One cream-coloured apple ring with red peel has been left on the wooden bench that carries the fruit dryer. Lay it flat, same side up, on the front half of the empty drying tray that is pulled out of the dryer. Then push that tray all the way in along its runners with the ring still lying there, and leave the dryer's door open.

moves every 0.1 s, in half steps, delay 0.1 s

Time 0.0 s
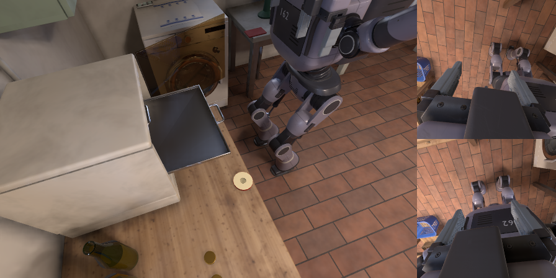C554 R549577452500600500469500595094e543536523 L569584389501600500469500595094e634547364

hold
L493510492498500504500
L485524478497502510500
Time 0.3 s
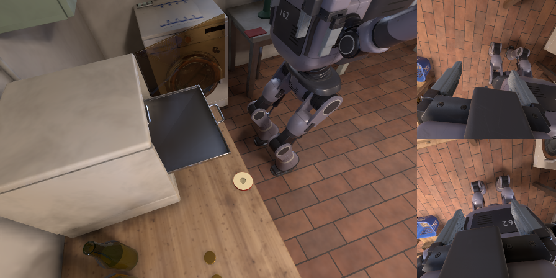C554 R549577452500600499469501595094e543536523 L568584388500600499469500595094e634548364

L473542462495502518500
L462556448493502526500
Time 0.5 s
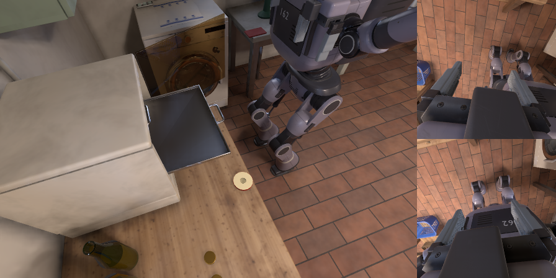C554 R549577452500600499469501595094e543536523 L566589384494600498470500595094e635551361

L456566438493504530500
L452570433492504532500
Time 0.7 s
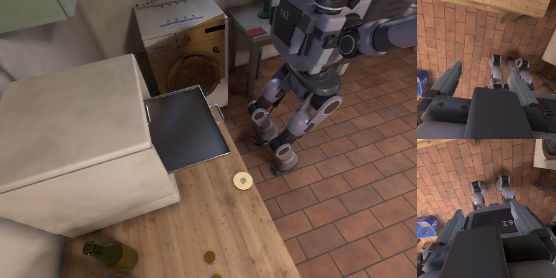C554 R549577452500600499469501595094e543536523 L560598376480598495472499596094e636558356

L450572432491504534500
L450574432491502534500
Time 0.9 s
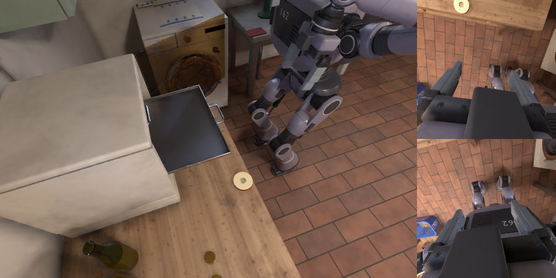C554 R549577452500600499469501595094e543536523 L556603371472596493473499596094e638567351

L451574430491502534500
L452572429489504533500
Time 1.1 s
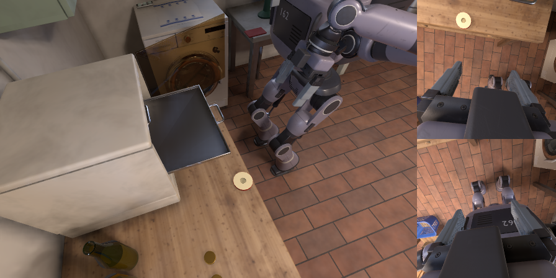C554 R549577452500600499469501595094e543536523 L551611364460591491474498596094e639578347

L451572430489504533500
L450574432491502534500e490686493
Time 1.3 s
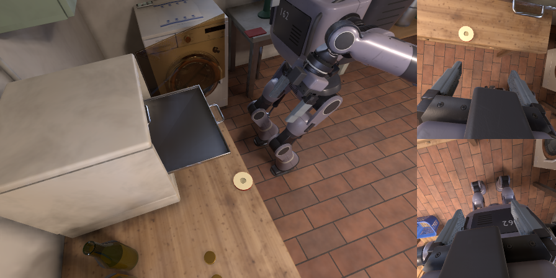C554 R549577452500600499469501595094e543536523 L546619357449585488476499597094e639595344

L452576433490500531500e489668512
L455578432491496525500e497626523
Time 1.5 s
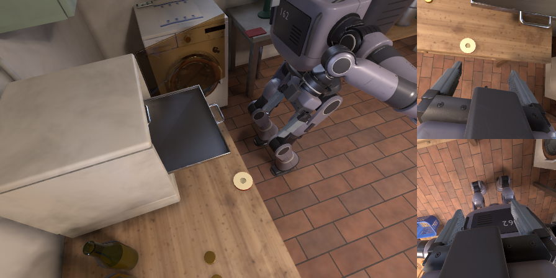C554 R549577452500600499469501595094e543536523 L540627350440578486476499597094e638613345

L457580436492490519500
L461584438495484513500
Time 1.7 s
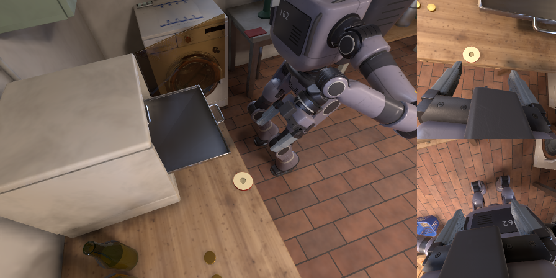C554 R549577452500600499469501595094e543536523 L536635343434574483474499597094e638622347

L465584443497480505500
L470580450499476497500e473526504
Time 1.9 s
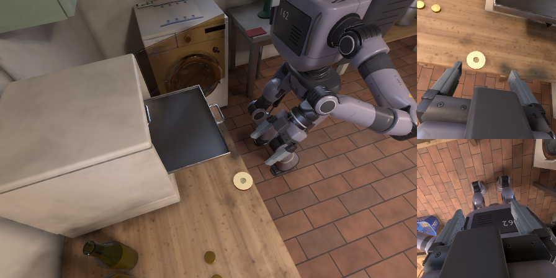C554 R549577452500600499469501595094e543536523 L532644337434572478467500595094e637625348

L476566460500478496500e468530505
L481552472502482496500
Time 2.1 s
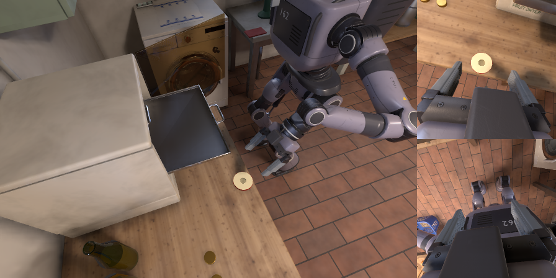C554 R549577452500600499469501595094e543536523 L529651333437573473460500592094e633629349

L489532483502488496500
hold
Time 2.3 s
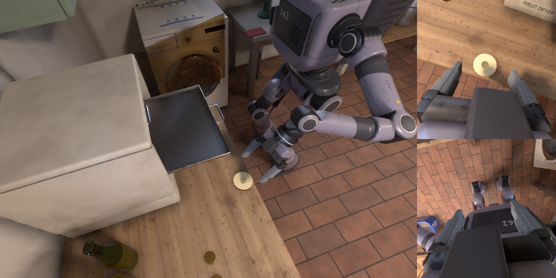C554 R549577452500600500469500595094e543536523 L528655331440574470456500590094e631631349

hold
hold
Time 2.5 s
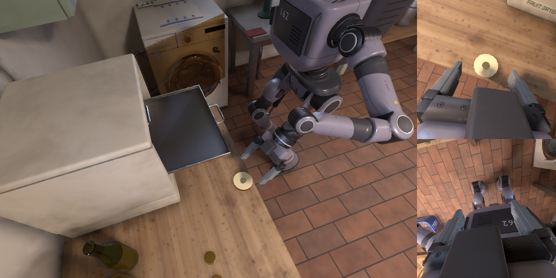C554 R549577452500600500469501595094e543536523 L528655331440574470455500589094e631631349

L501500498
L498504499
L487514495
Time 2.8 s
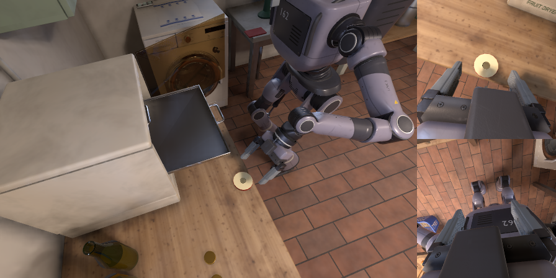C554 R549577452500600500469501595094e543536523 L527656331440574470455500589094e631631349

L473526490
L466534486
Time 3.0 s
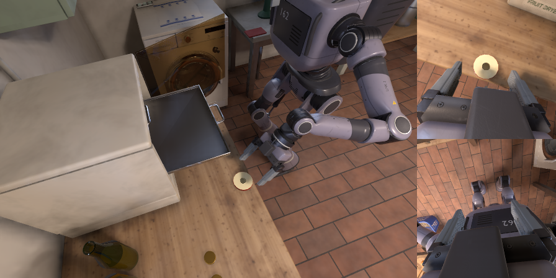C554 R549577452500600499469501595094e543536523 L525658330440574470455500589094e628633350

L468538487
L475536491
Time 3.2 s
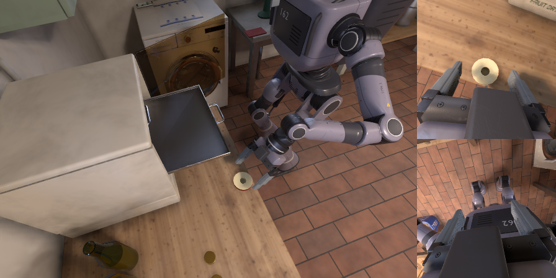C554 R549577452500600500469501595094e543536523 L521662328440574470455500589094e625635351

L483530493
L489528494
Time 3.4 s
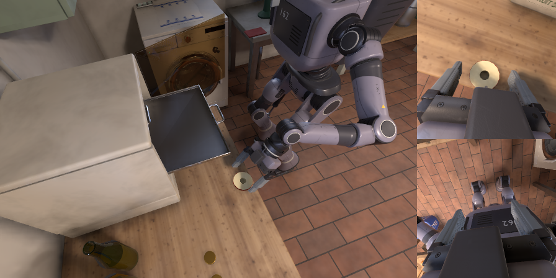C554 R549577452500600500469500595094e543536523 L519665328440574470455500589094e623637352

L491524495
L496514498
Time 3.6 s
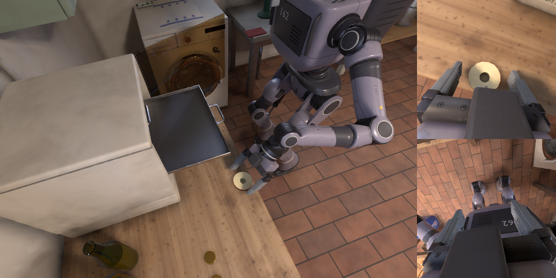C554 R549577452500600500469500595094e543536523 L518668327440574470455500589094e622638352

L498504499
hold
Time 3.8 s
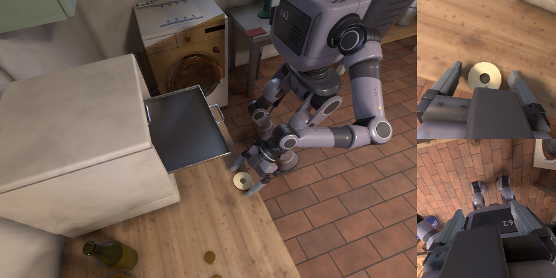C554 R549577452500600499469501595094e543536523 L518669327440574470455500589094e622638352

hold
L500500500500500500467
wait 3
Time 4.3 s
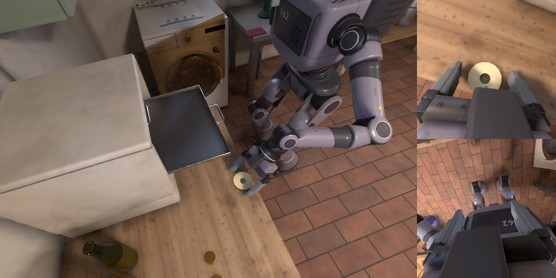C554 R549577452500600500469501595094e543536523 L518669327440574470455500589094e622638352

hold
hold
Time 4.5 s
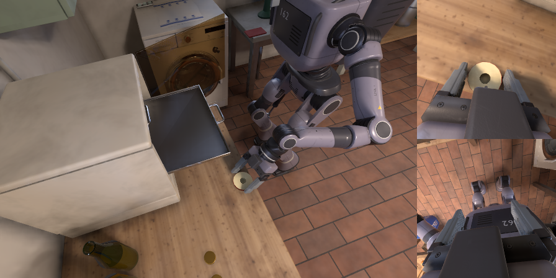C554 R549577452500600500469501595094e543536523 L518669327440574470455500589066e622638352

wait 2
L501498498
L507486483
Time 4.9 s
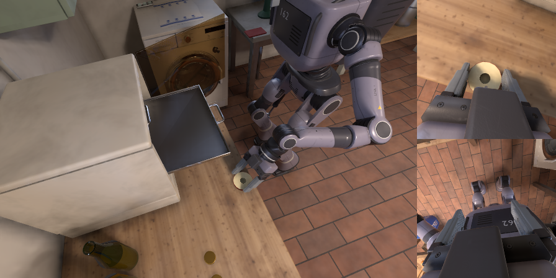C554 R549577452500600500469501595094e543536523 L518669327440574470455500589065e622638352

L512470465
L516454445
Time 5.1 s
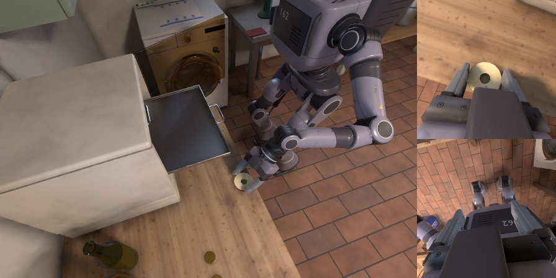C554 R549577452500600500469501595094e543536523 L519666323440574470455500589065e623636351

L520440438
L520420442500498500500
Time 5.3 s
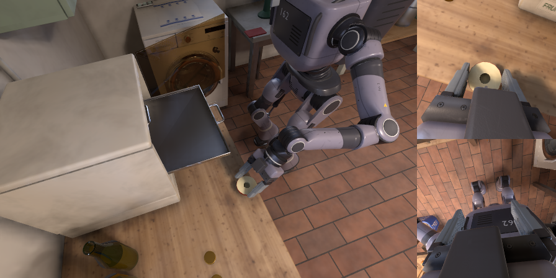C554 R549577452500600500469500595094e543536523 L521660317440574470455500589065e624632349

L514406457500496500500
L508396477500494500500
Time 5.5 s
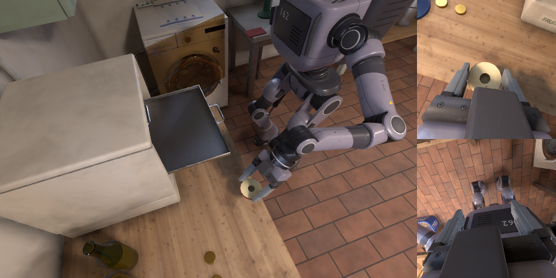C554 R549577452500600500469500595094e543536523 L523650312440574469454500589065e623627347

L502392492500494500500
L500392500500494500500e468474492
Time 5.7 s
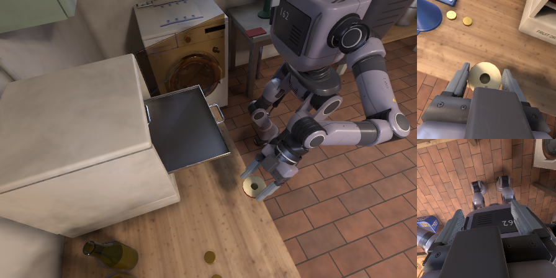C554 R549577452500600500469500595094e543536523 L523638311441574468452500588065e621623345

L494394506500494500500e455478494
L481402519500494500500e437480498
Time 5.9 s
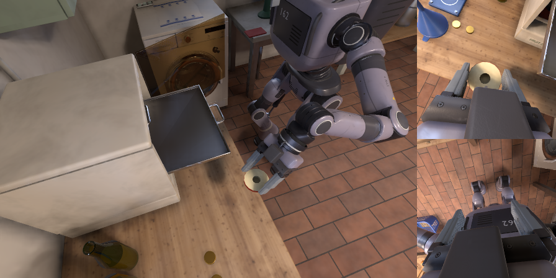C554 R549577452500600500469500595094e543536523 L523627311442574467450500587065e617621345

L463416535500492500500
L442444553500492500500
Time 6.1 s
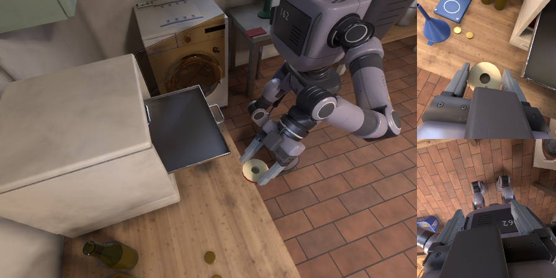C554 R549577452500600500469500595094e543536523 L520618315443574465448500585065e609619345

L428474566500492500500
L422496574499494502500e429490518
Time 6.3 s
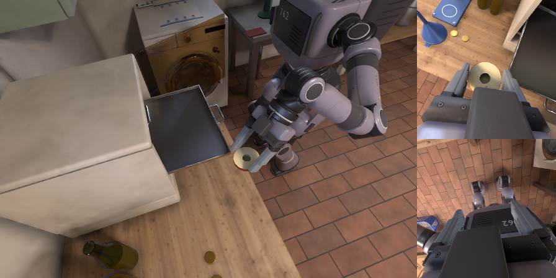C554 R549577452500600500469500595094e543536523 L512615321444574463445500584065e600618347

L422506574499494502500
L422508574500494500500e431488527
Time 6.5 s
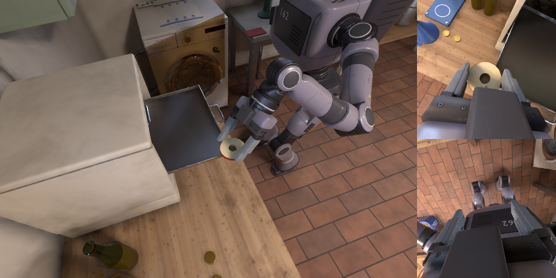C554 R549577452500600500469500595094e543536523 L504615329444574462443500582065e593617349

L423510572500494500500e429484530
L427508568499494502500
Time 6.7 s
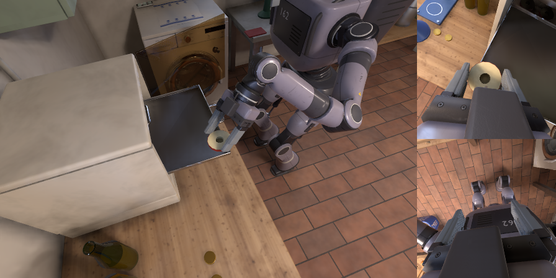C554 R549577452500600500469500595094e543536523 L496616337446574460441500581065e585615352

L436508561499494502500e444486531
L450506546e460484524
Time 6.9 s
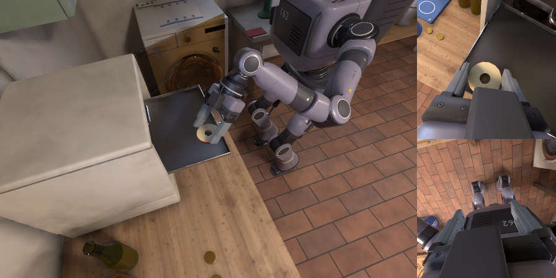C554 R549577452500600500469500595094e543536523 L489617343446574459439500580065e579614356

L467504532500498500500e474484515
L484502517e489494508
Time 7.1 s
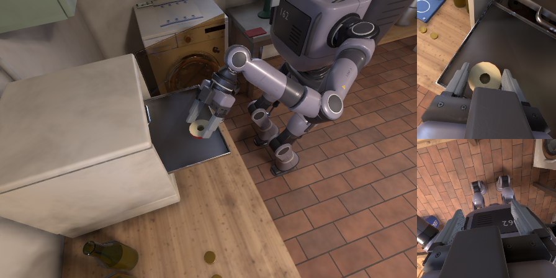C554 R549577452500600500469500595094e543536523 L485617347447574458439501579065e576612357

hold
hold
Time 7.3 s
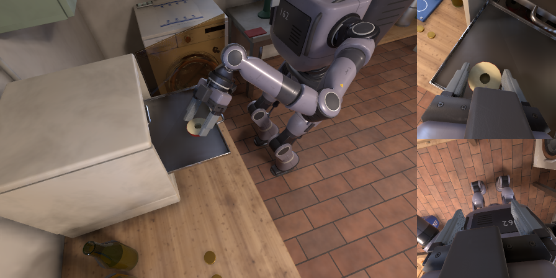C554 R549577452500600500469500595094e543536523 L484618348447574458439500579065e575612358

L500502500
L500516500
L500532500
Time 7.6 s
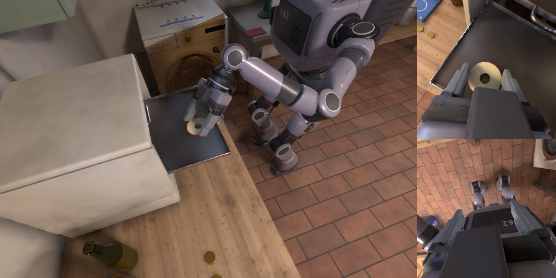C554 R549577452500600500469501595094e543536523 L484618348447574458439500579065e575612358

L501534498
L500528500
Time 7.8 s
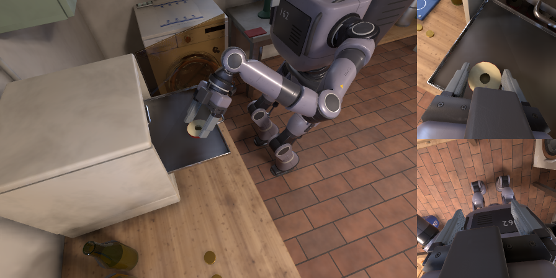C554 R549577452500600500469501595094e543536523 L484622348447574458439500579065e576614357

L500520500
L500514500
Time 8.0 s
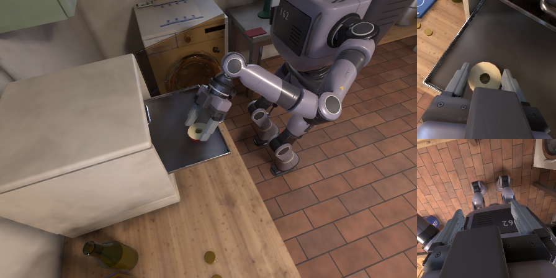C554 R549577452500600499469501595094e543536523 L484625348447574458439500579065e577615357

L500506500
L500504500
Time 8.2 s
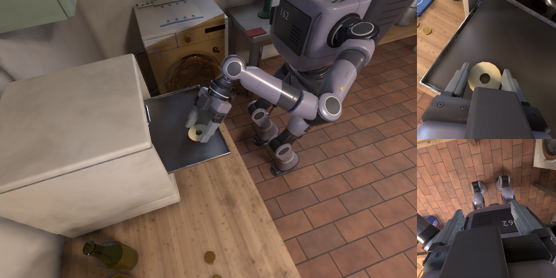C554 R549577452500600499469501595094e543536523 L484625348447574458439500579065e577616357

hold
hold
L500504500501500498517
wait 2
L500504500500500500500
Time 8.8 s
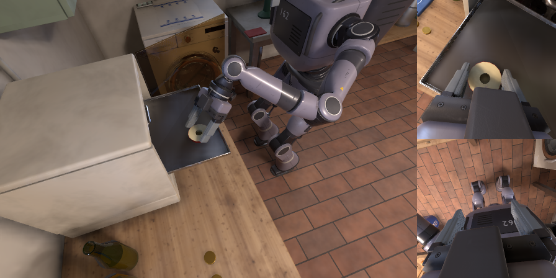C554 R549577452500600499469501595094e543536523 L484625348447574459439500579065e577616357

hold
hold
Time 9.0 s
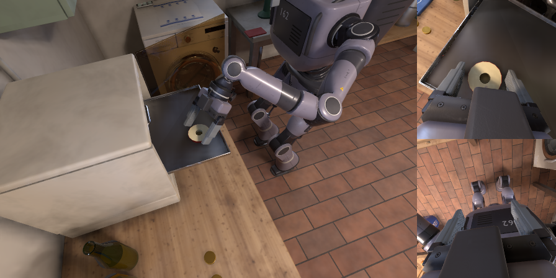C554 R549577452500600500469501595094e543536523 L484626348446574459439500579082e577616357

L500492500
L500472500
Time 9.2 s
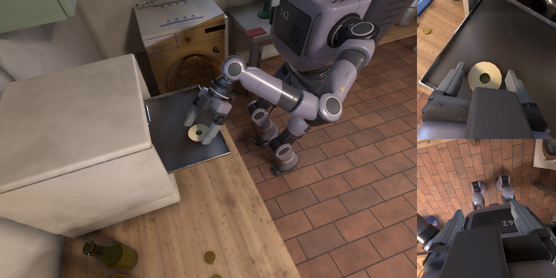C554 R549577452500600499469501595094e543536523 L484626348447574459439500579082e577616357

L510454507499502502500
L528446520497506505500
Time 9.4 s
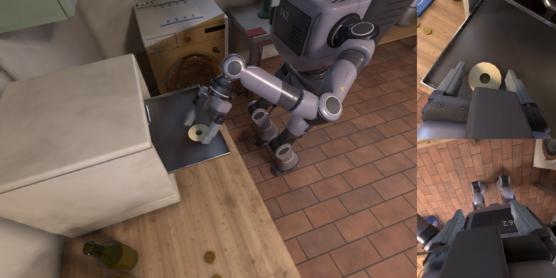C554 R549577452500600500469500595094e543536523 L484622348446574459439500579082e577613357

L550458534494512511500e537510477
L568482546492516514500
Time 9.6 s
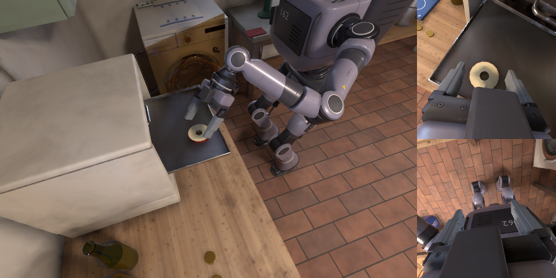C554 R549577452500600499469501595094e543536523 L488616350443572459441500581082e580614355

L577502555491518516500
L582508558490518515500
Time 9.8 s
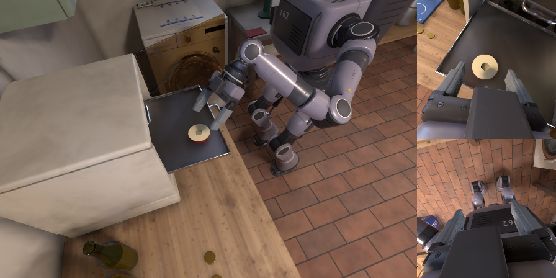C554 R549577452500600500469501595094e543536523 L498615357435566461448499585082e588617351

L579508556490518515500
L572508552492516514500
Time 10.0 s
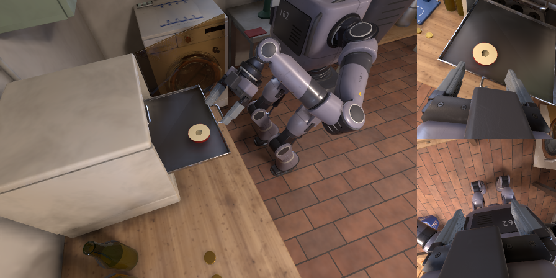C554 R549577452500600500469501595094e543536523 L504616362431562463452500588082e597618348

L560508544493514512500
L546504534495510509500
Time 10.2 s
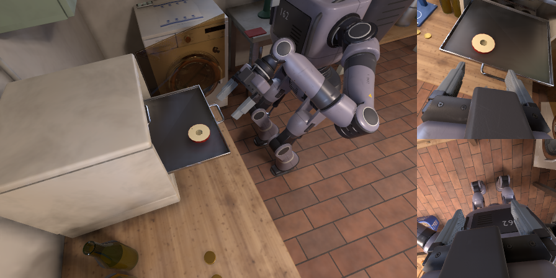C554 R549577452500600499469501595094e543536523 L512617367425557465457500590082e604618346

L527504521497506505500
L510502510
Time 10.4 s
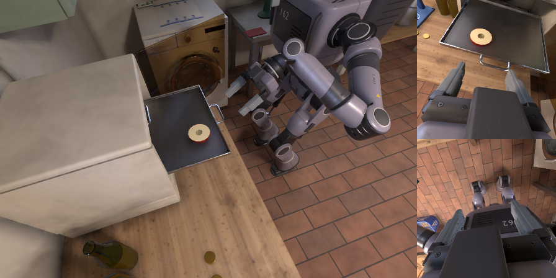C554 R549577452500600499469501595094e543536523 L516617370423554466460500592082e607618345

hold
hold
